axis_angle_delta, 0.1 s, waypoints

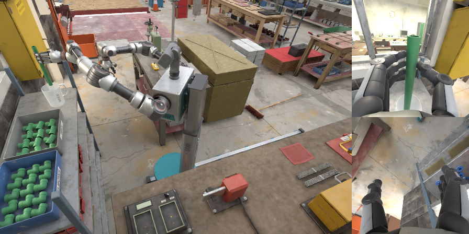R 660 -120 301, 0 0 -100, 0 100 0, 126, tips 0 -75 145, 23 74 147, 0 74 147, -23 74 147. L 899 225 577, 93 36 0, 36 -93 0, 19, tips 0 21 144, 23 -16 146, 0 -16 146, -23 -16 146. Base. Camera -298 1070 1143, 22 -71 -67, -95 -32 4

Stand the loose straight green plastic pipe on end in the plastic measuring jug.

right position: 0.0 0.0 0.0
left position: 2.2 -0.3 -12.0; rotation: 0.41 -0.72 -0.55 0.3; gripper: 0.5; thumb: 0.0 -2.4 -1.0; index: 0.0 1.4 -0.5; middle: 0.0 1.5 -0.6; ring: 0.0 1.4 -0.5
base: 0.0 0.0 0.1
